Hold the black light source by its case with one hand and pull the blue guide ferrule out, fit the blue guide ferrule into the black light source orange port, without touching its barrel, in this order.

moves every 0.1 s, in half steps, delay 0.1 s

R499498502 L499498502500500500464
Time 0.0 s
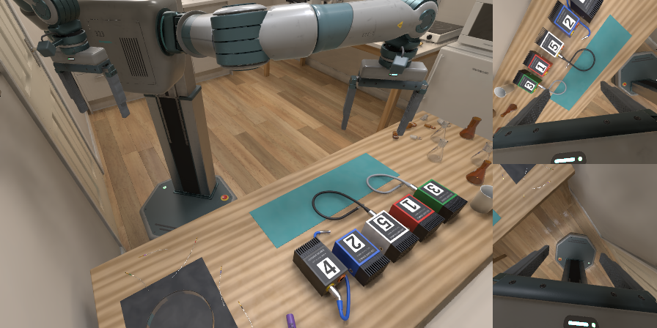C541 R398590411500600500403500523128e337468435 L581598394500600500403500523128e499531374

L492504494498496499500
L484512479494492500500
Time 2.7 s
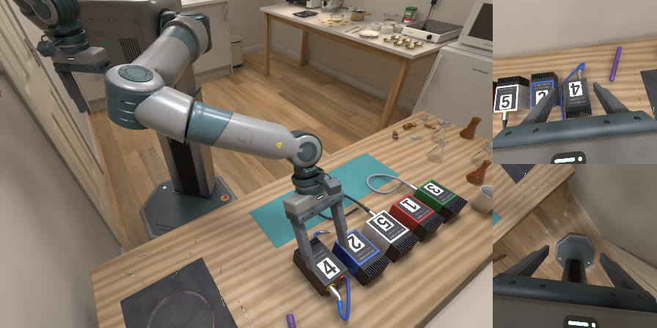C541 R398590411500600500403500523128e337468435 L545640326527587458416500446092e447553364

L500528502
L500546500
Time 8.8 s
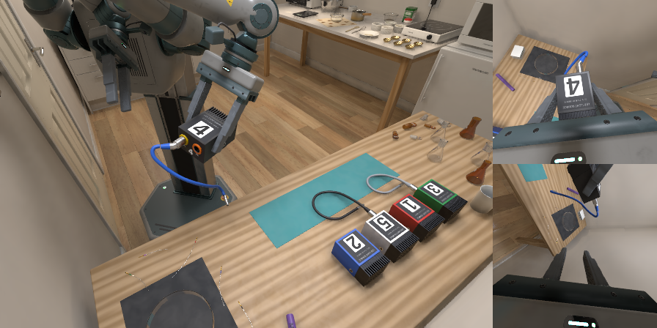C541 R422574390516559421491421439042e358468438 L472582366451582470423476560075e427493389

R527482491477456516500 L395480567499552511500e482444558
R526482489478456518500e471512476 L401482564499550511500e478456553
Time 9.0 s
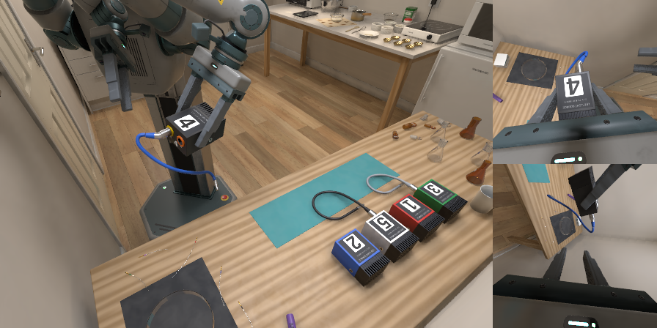C541 R425572389523555420502418443042e358468438 L464581371445581477433474570075e425488393

R527482491478456518500e459522461 L417484556498542509500e477472539
R525484492478458518500e457524459 L436486543500532508500e475488525
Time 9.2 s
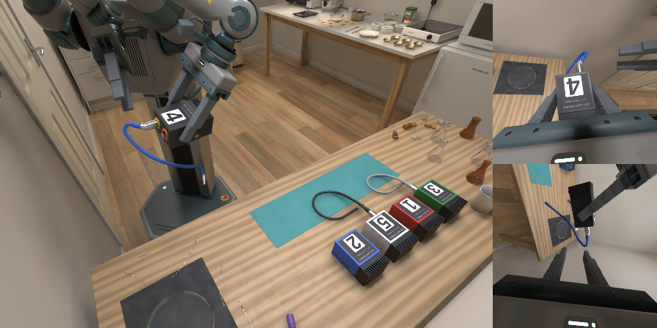C541 R427571388530552420512415449042e356468437 L456580376441579484444473578075e424484398

R521486495481464513500e463518468 L460490529e485494514
R517488496486474510500e475512482 L479494516501510504500
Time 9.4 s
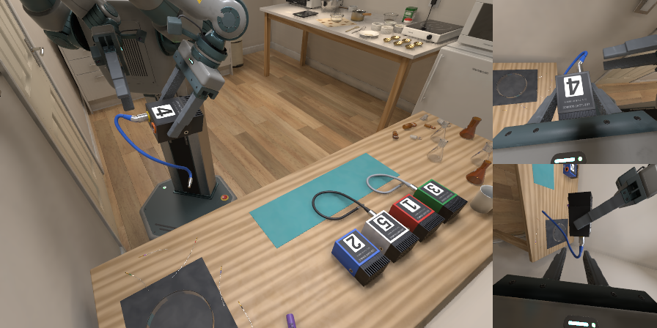C541 R429570387537549421522413456042e353470434 L450579379438578490452472583075e421482400

R510492500491484506500e483506490 L492494510
Re490504492
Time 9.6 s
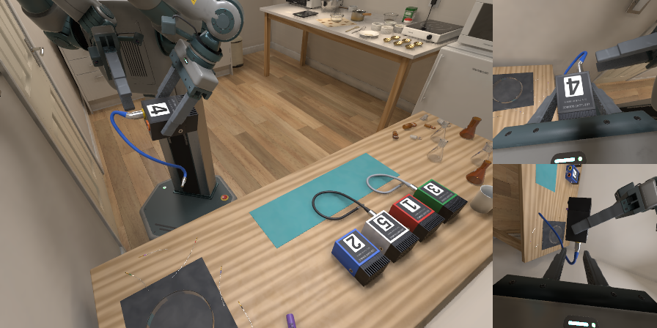C541 R431569386542547422529412463042e351471433 L448579381437577493456471585075e421482401

hold
hold
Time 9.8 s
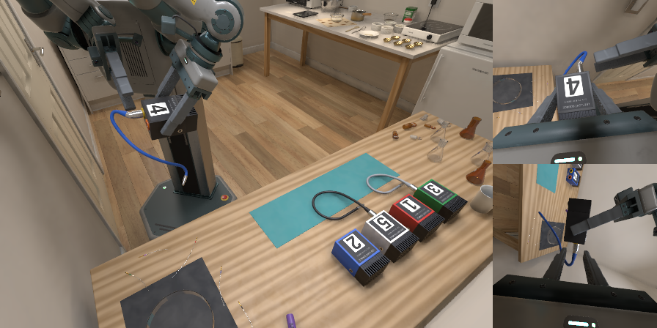C541 R431569386544546423531412465042e350471432 L448579381436577493456471585075e421482401

hold
hold
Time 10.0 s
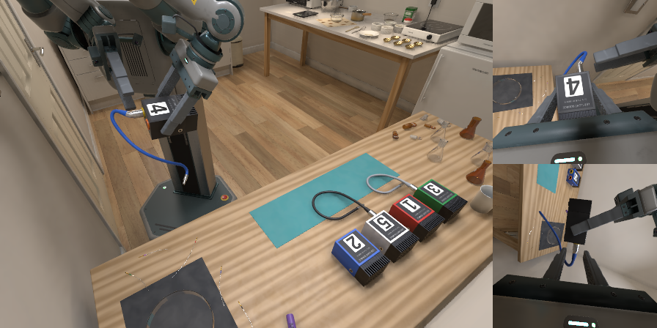C541 R431569386544546423531412465042e350471432 L448579381436577493457471585075e421482401

L499496502
R498496507
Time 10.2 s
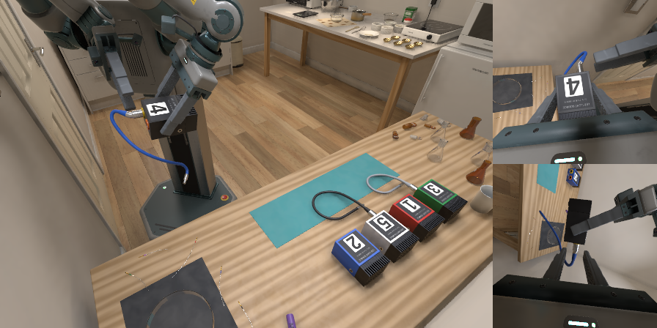C541 R431569386544546423531412465042e350471432 L448579381436577493457471585075e421482401

hold
hold
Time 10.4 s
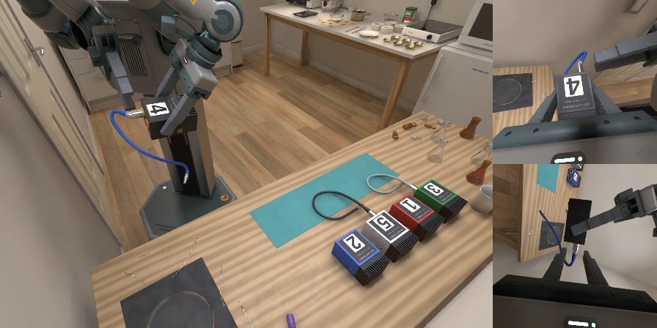C541 R431569386544546423531412465042e350471432 L448579381436577493457471585075e421482401

hold
hold
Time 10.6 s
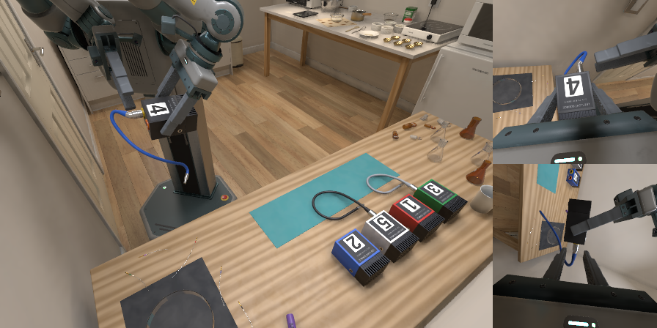C541 R431569386544546423531412465042e350471432 L448579381436577493457471585075e421482401

R508504490
R516512475500498498500
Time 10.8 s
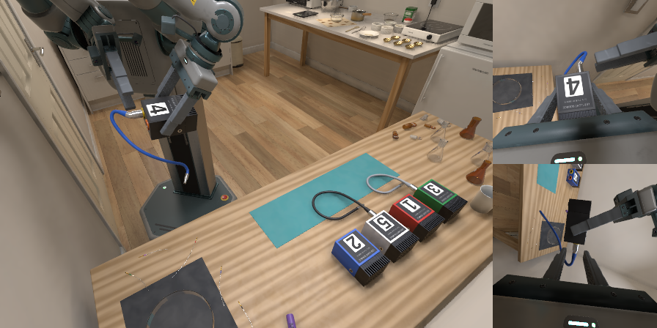C541 R431569386544546423531412465042e350471432 L448579381436577493457471585075e421482401

R525520461
R530524453 L499496502
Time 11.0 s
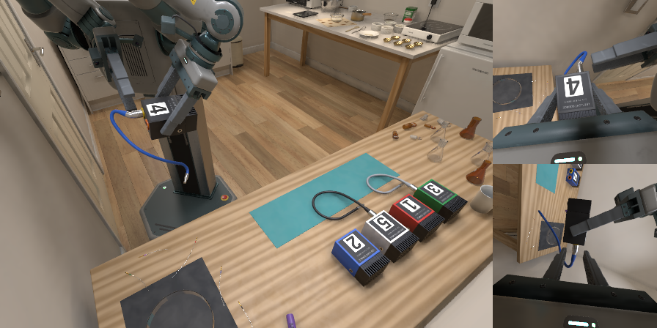C541 R433570384545546423531411465042e350472431 L448579381436577493456471585075e421482401

R528524454
R523520461
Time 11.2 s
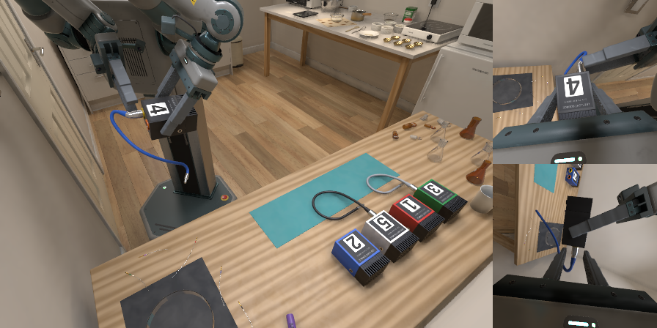C541 R435572380545546423531411465042e351475428 L448579381436577493456471585075e421482401

R515514476
hold
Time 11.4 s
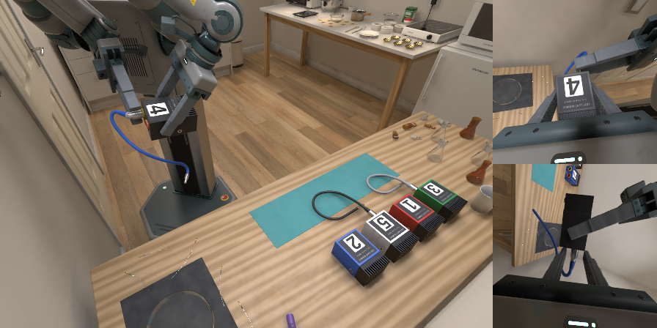C541 R437574377545546423531411465042e353477426 L448579381436577493457471585075e420482401

hold
hold
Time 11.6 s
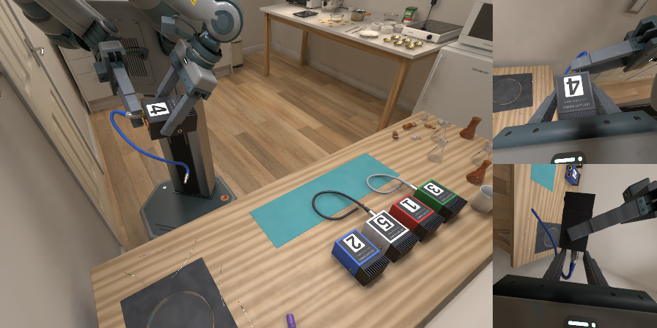C541 R438574376545546423531411465042e353478424 L448579381436577493457471585075e420482401

hold
R499498502500500500460
R499498502500500500460
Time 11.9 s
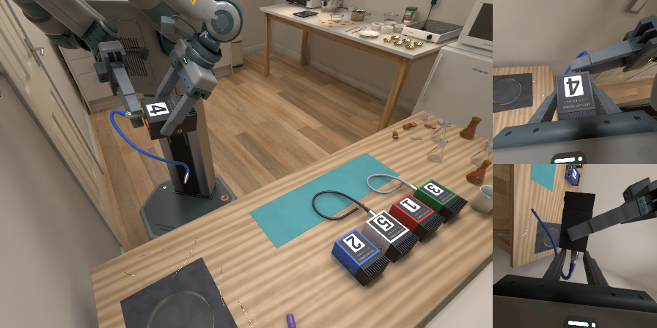C541 R438574376545546423531411465042e353478424 L448579381436577493457471585075e420482401

R499498502500500500463
hold
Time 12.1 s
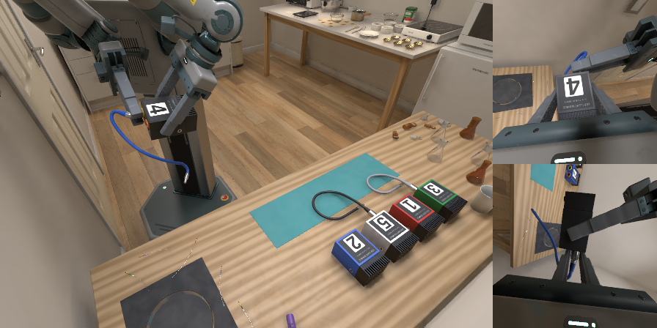C541 R438575376545546423531411465017e353478424 L448579381436577493457471585075e420482401

hold
hold
